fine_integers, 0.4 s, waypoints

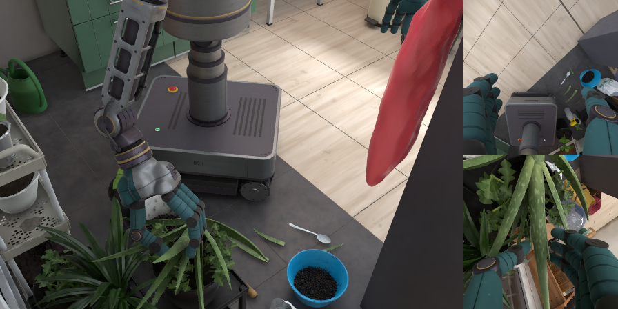R 98 -957 617, 45 -39 -81, 89 19 41, 48, tips 0 -40 232, 37 37 235, 0 37 235, -37 37 235. L 711 -99 740, 0 0 -100, 0 -100 0, 202, tips 0 120 232, 37 -117 234, 0 -117 234, -37 -117 234. Camera 320 -1622 1582, -9 72 -69, 99 13 0
9757,-95704,61725,16771,18631,173,4838,0,-3996,23159,3685,3673,23474,0,3673,23473,-3685,3672,23473,71145,-9881,74031,-31396,2,22,20170,0,11955,23180,3685,-11691,23447,0,-11691,23447,-3685,-11691,23447

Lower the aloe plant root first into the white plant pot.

10760,-96313,60490,16786,18607,42,4805,0,-3960,23155,3685,3653,23490,0,3652,23489,-3685,3652,23488,71158,-9849,74031,-31407,1,16,20170,0,11954,23180,3685,-11691,23447,0,-11691,23447,-3685,-11691,23447
